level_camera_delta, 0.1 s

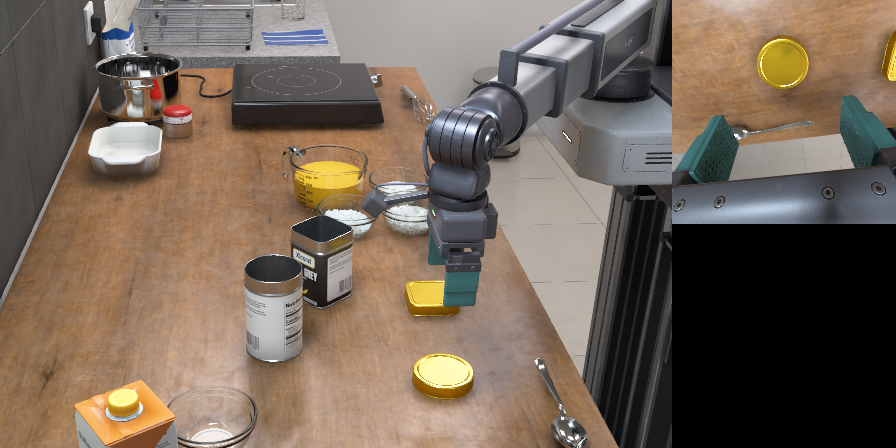R 155 577 1026, 0 100 0, -9 0 100, 94. Camera 738, 1 44 90, 100 -2 0

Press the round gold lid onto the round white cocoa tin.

R500528500
